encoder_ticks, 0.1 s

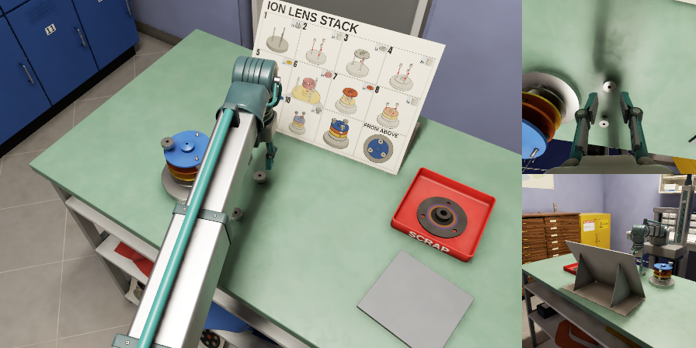R joints -19 98 168 168 0 -98 3, 796 256 81, 0 0 -100, 28 -96 0, 36. Torso joints 574. Camera 273 -124 845, 50 36 -78, 55 -83 -3
1833,3158,168,168,2050,936,2081,36,574

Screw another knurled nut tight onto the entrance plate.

1834,3154,168,168,2050,941,2051,36,574
